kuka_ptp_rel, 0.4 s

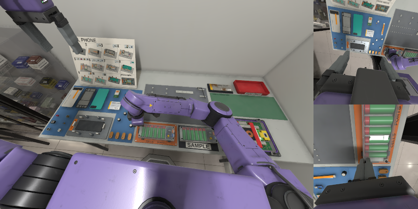R joints 69 -2 99 101 24 129 130, 319 120 848, 0 0 -100, -98 -20 0, 5. L joints 170 54 41 94 6 -143 84, 406 347 1199, 0 0 -100, 0 -100 0, 94. Torso joints 680. Base. Head 7 58. Camera 118 9 1381, 53 7 -85, 12 -99 0

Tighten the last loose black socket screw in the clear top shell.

R: PTP_REL {A1 -0.65, A2 -0.17, A3 0.29, A4 0.36, A5 -1.80, A6 1.15, A7 5.31}
R: GRIP(0.5)
L: PTP_REL {A1 0.06, A2 0.03, A3 -0.03, A4 0.03, A5 0.02, A6 -0.03, A7 0.03}
